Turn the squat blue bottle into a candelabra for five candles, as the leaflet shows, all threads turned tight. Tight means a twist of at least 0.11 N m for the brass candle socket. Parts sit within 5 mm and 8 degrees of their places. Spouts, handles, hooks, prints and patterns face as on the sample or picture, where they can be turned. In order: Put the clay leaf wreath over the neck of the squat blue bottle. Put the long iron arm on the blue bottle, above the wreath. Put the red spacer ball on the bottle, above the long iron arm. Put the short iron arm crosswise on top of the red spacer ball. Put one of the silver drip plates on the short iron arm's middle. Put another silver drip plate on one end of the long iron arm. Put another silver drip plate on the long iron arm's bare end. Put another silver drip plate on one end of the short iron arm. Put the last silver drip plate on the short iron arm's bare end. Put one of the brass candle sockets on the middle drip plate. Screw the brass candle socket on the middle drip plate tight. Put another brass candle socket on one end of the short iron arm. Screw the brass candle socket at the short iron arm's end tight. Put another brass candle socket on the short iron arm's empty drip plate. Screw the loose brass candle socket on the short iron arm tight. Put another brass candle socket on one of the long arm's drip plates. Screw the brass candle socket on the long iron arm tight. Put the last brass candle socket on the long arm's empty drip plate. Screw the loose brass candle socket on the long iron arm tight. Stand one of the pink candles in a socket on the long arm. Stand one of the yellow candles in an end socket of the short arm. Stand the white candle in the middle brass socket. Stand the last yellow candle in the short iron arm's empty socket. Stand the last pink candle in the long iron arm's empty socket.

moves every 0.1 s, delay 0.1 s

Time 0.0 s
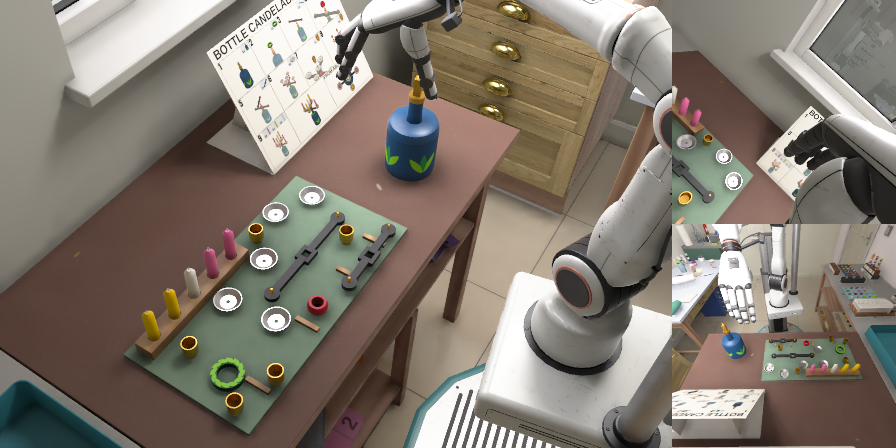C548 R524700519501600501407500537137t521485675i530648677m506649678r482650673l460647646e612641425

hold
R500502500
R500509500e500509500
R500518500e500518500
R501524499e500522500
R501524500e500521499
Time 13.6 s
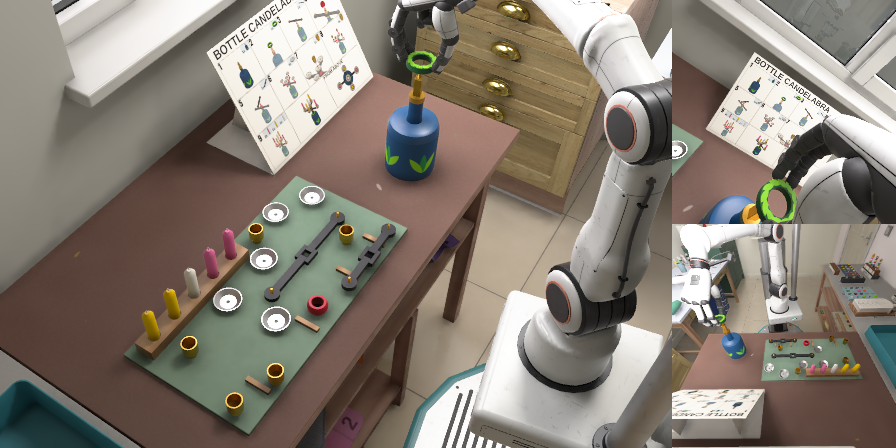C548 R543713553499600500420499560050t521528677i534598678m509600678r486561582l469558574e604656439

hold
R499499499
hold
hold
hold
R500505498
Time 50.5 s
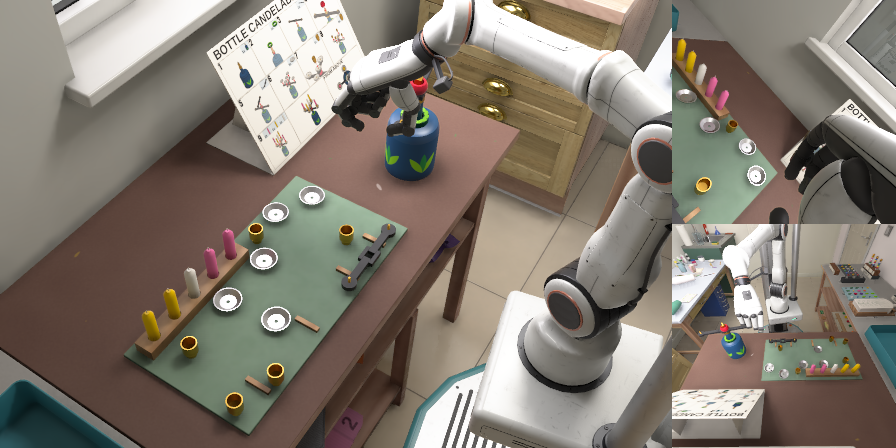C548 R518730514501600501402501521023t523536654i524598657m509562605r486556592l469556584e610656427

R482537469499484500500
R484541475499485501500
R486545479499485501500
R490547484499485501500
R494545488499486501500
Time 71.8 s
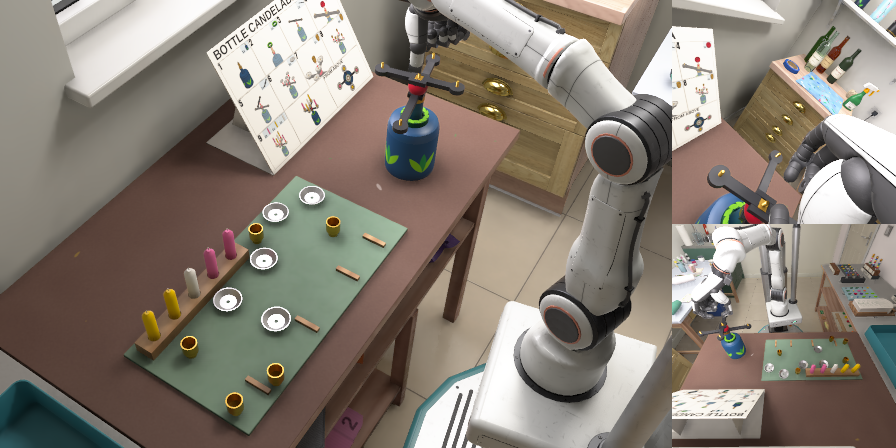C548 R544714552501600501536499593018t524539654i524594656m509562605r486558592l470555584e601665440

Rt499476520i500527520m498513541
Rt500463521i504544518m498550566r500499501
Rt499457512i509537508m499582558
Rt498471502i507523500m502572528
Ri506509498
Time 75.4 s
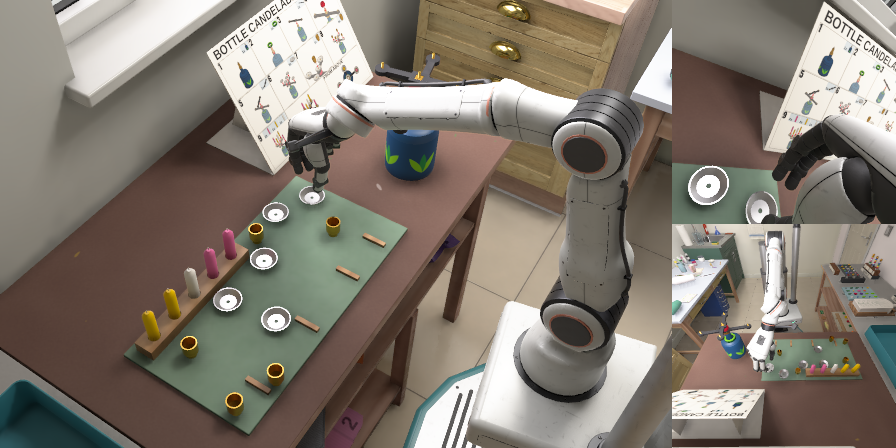C548 R489765525499600498453501588043t521534677i533599678m509598678r486557594l470555585e590667445

R501517500
R501522501
R501519501
R501514500
R501509499
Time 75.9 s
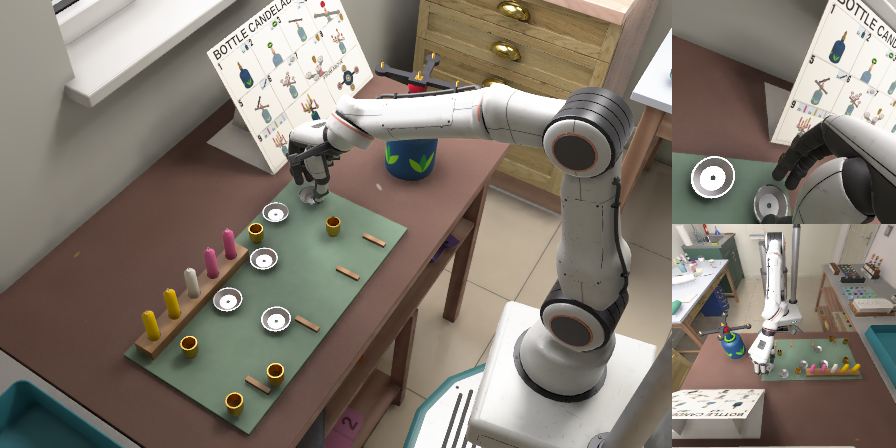C548 R489774525500600498453502588043t521534677i533599678m509598678r486557594l470555585e587667447

R501504499
hold
R501499500
Rt500503500i500496500m500497500
Rt500509500i500491500m500491500
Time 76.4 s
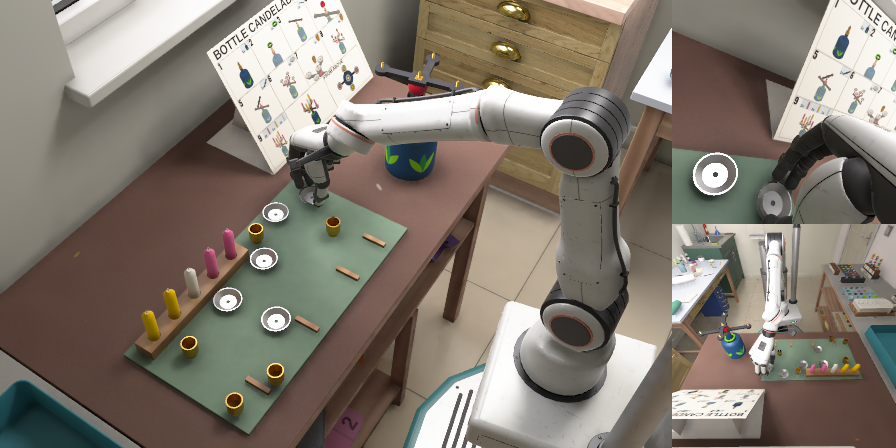C548 R489776525499600498453501588043t521535677i533599678m509598678r486557594l470555585e587668447

Rt500512500i500487500m500488500
Rt500512500i500487500m500500499
Rt500502499i500500499m500498499r500500499
Rt501506497i499500498m500496498r500500497l501501497
Rt501511496i499498498m500493498r500500496l501501496
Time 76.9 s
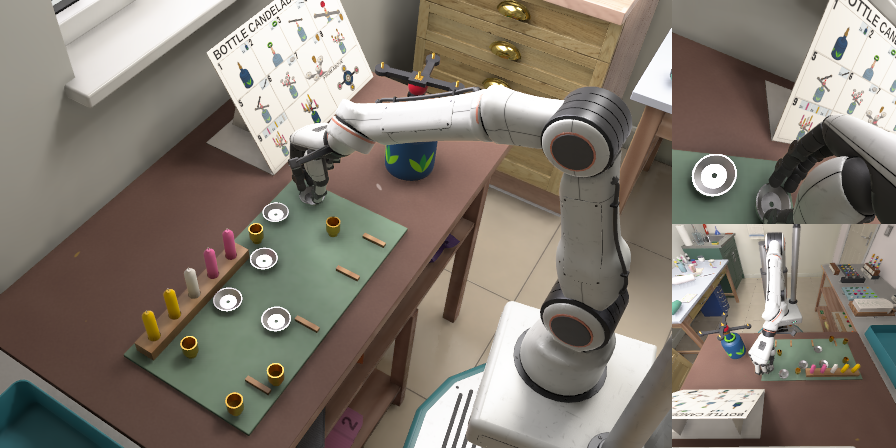C548 R489775525499600498453501589029t521541677i534588678m509594678r486557594l470555585e587667447

Rt501511497r500500496
Rt501512497i499496499r500500496l501501496
Rr500500496
Rr500500496l501501497
Rr500501496l500501497
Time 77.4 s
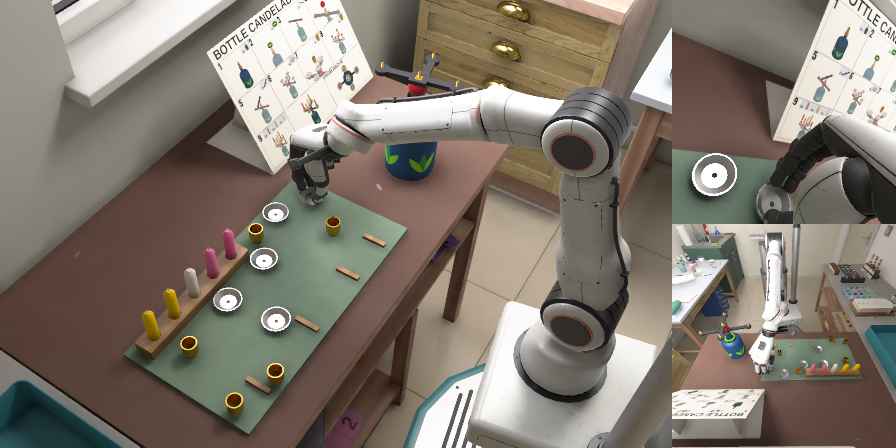C548 R489776525499600498453501588029t521541677i533589678m509594678r486557587l470557579e587667447

hold
Rr499501496l500501497
R501497500
R501492500r499501497l500501497
R500484500
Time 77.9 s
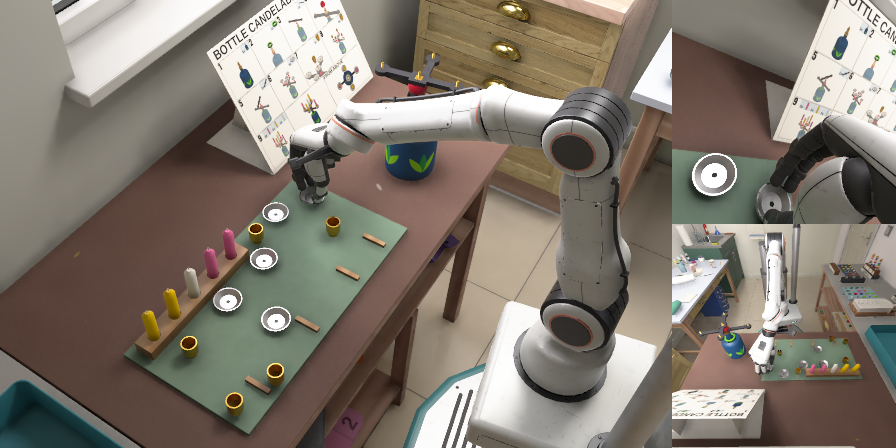C548 R489775525499600498453501588029t521541677i533589678m509594678r486558582l469559574e587667447

R501476500r500502498l500501498
R502466500499498500500
R505459502
R509455505500498500500r500502499
R514454507500497500500
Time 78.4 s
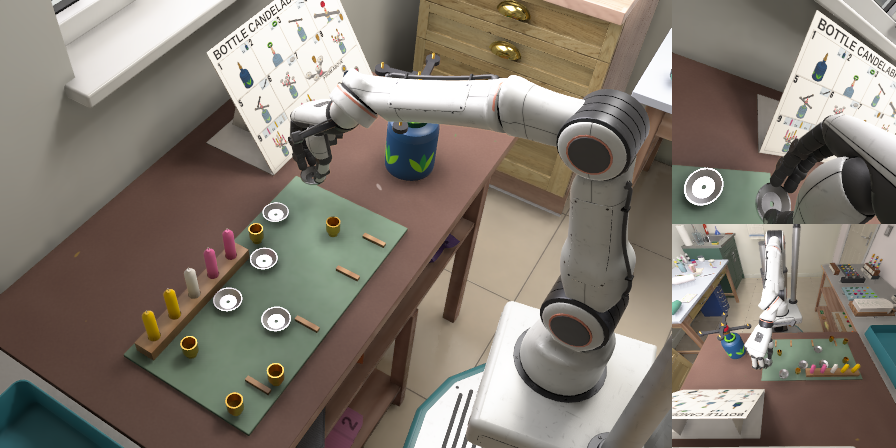C548 R490758526499600498452502588029t521541677i533589678m509594678r486560580l469560572e592666444

R519455509500497500500
R522457512500497500500
R526459514500497500500
R529461515499497500500
R530465516499498499500
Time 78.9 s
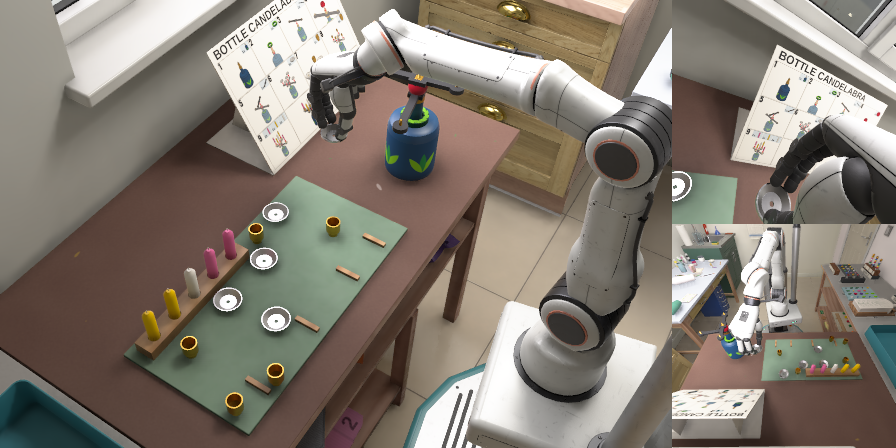C548 R502735532499600498447501585029t521541677i533589678m509594678r486561579l469560572e600665439

R532466517500498499500
R534469517500497500500
R536470519500497500500
R537473520500498499500
R537475519500498499500
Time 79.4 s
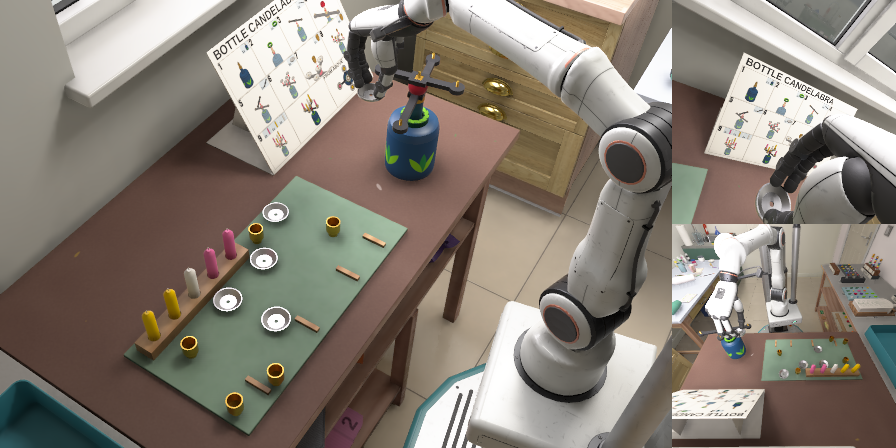C548 R520718542499600498443501582029t521541677i533589678m509594678r486561579l469560572e604665436

R537477519500497500500
R536481519
R530487516500498499500
R525491513
R517497509500499499500
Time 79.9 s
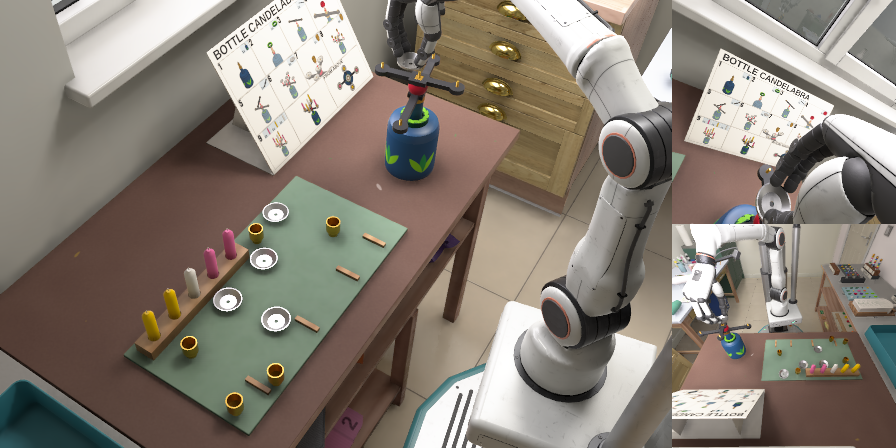C548 R539707551499600498439501579029t521541677i533589678m509594678r486561579l469560572e604665437

R510500505
R504501502
hold
hold
R500500499
hold
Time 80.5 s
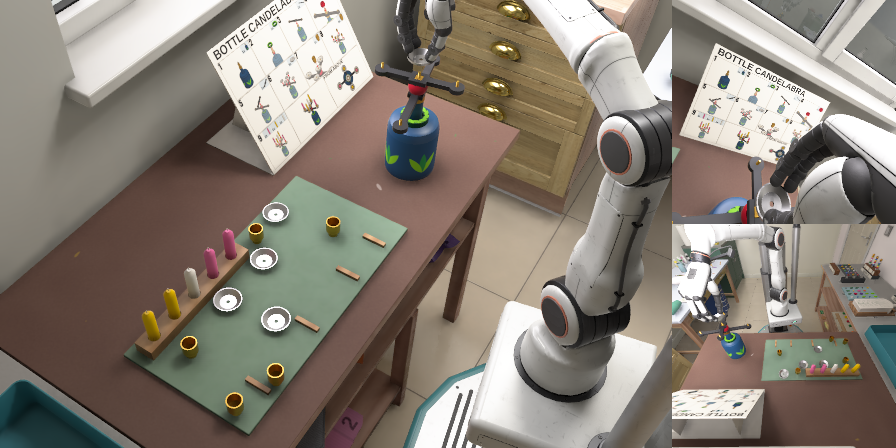C548 R543707553500600498439502579029t521541677i533589678m509594678r486561579l469560572e604665438

R500502499
R500504499
R500505499
R501505499
R501505499
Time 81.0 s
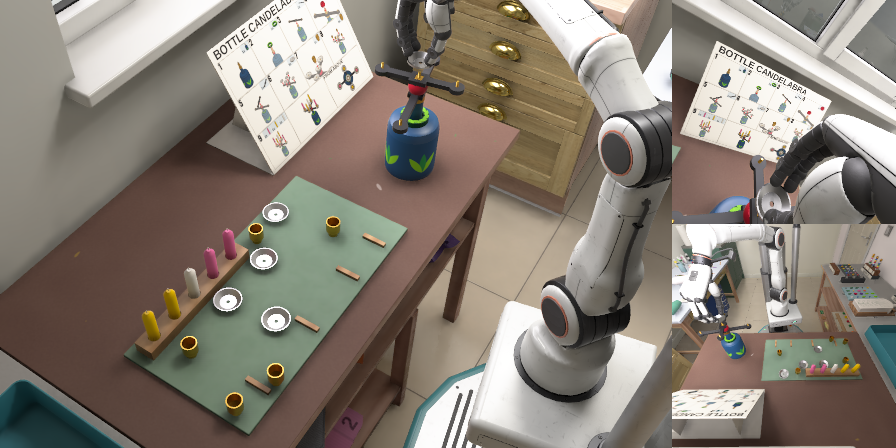C548 R543710553500600498439502579029t521541677i533589678m509594678r486561579l469560572e604665438

R500505500
R500505500
R500505499
R500504499
R500505499
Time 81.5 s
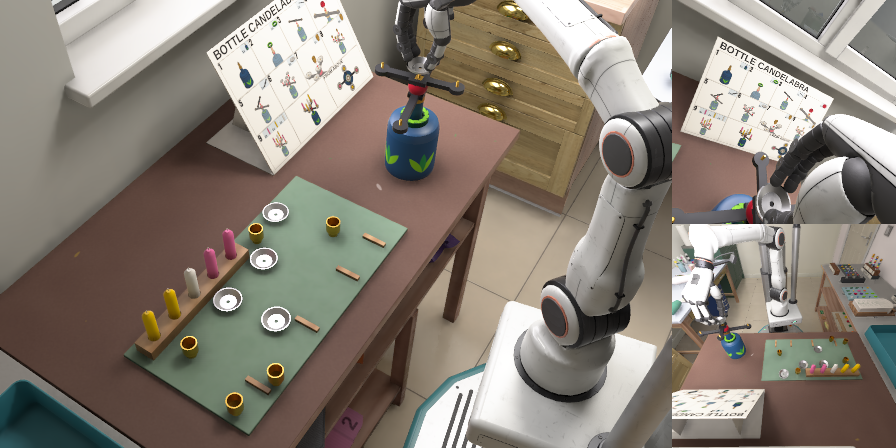C548 R543713553500600498439502579029t521541677i533589678m509594678r486561579l469560572e605665437

R501505500
R501505500
R500505500
R500505499
R500505499
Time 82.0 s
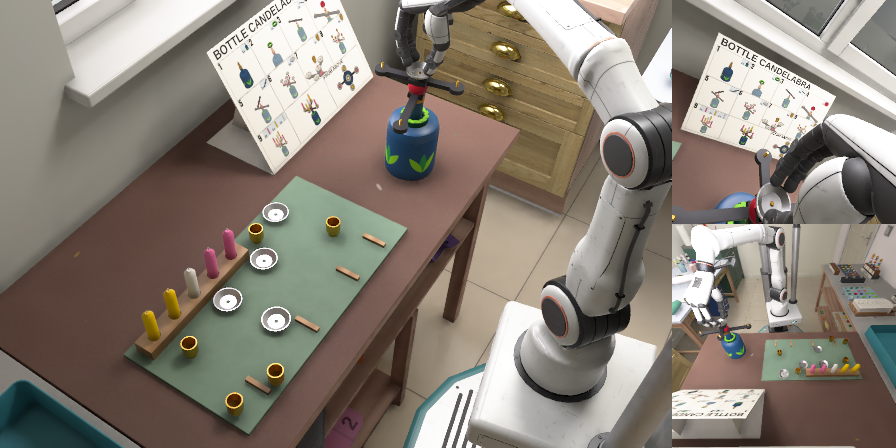C548 R543716553500600498439502579029t521541677i533589678m509594678r486561579l469560572e605665437

R500504499
R500502500
hold
R501500500
hold
Rr499500500
R500500499t501507498i500500499m500496498r499499502l501499502
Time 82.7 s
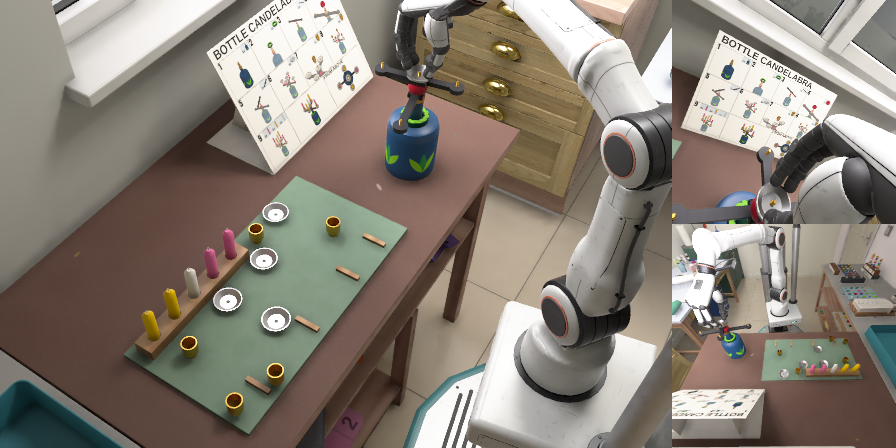C548 R543717553500600498439502579029t521541677i533589678m509594678r486561579l469560572e605665436

Rt501498499i500506500m500502499r500497509l502497508
Rt500492500i500510500m500506499r500499509l501498508
Rt500491501i500510501m500506500r500498510l501498509
Rr500498507
Rt500498500l500499504
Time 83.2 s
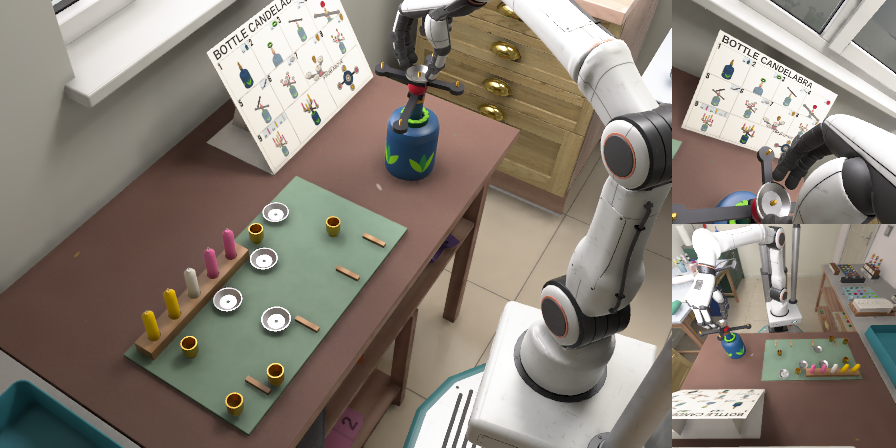C548 R543717553500600498439502579045t521534677i533599678m509600678r486558591l470556582e605665436

hold
R500498500
R500493500
R499488499
R491486494500499500500
